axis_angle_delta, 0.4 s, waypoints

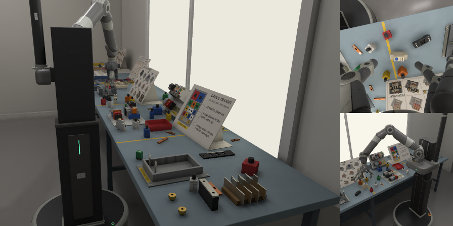R 559 -317 168, 0 1 -100, 97 -23 0, 101, tips 0 -63 176, 30 124 157, 0 61 178, -30 124 157. Base. Camera -1678 83 608, 89 -36 -29, -36 -93 3

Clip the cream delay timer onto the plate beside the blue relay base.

position: 0.3 -3.2 -5.6; rotation: -0.58 0.20 0.79 1.0; gripper: 10.1; thumb: 0.0 0.0 0.0; index: 0.0 0.0 0.0; middle: 0.0 0.0 0.0; ring: 0.0 0.0 0.1
base: 0.0 0.0 0.0
